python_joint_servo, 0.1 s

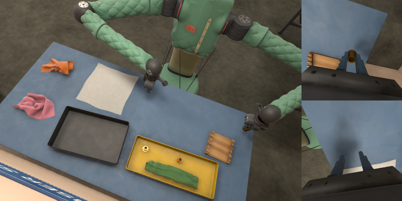R joints 100 48 -98 125 -85 85 -15, 619 -145 92, 0 0 -100, 100 1 0, 44. L joints 93 77 -90 117 91 -92 41, 638 472 85, 0 0 -100, -2 100 0, 22. Torso joints 545. Base. Camera 1199 -25 1089, -45 -8 -89, -35 93 9
right.servo_j([1.751, 0.842, -1.716, 2.175, -1.486, 1.486, -0.257])
right.gripper.move(0.044)
left.servo_j([1.618, 1.349, -1.577, 2.048, 1.590, -1.598, 0.718])
left.gripper.move(0.022)
torso.move(0.545)
base.move(0.000, 0.000, 0.000)

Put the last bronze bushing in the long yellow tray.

right.servo_j([1.751, 0.841, -1.716, 2.175, -1.485, 1.486, -0.257])
left.servo_j([1.616, 1.261, -1.562, 1.991, 1.596, -1.610, 0.749])
left.gripper.move(0.017)
base.move(0.000, 0.000, 0.001)
